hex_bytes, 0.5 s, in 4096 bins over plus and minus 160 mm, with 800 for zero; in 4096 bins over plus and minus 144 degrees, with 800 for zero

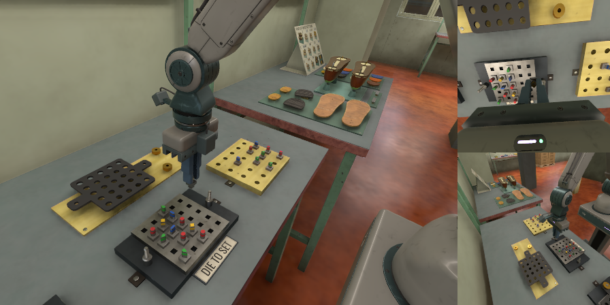R -47 343 422, 0 100 0, 54 0 84, 10. Base. Camera 448, 5 55 83, 100 -9 0

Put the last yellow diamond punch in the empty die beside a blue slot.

7C16609AF800800800FFF800800800
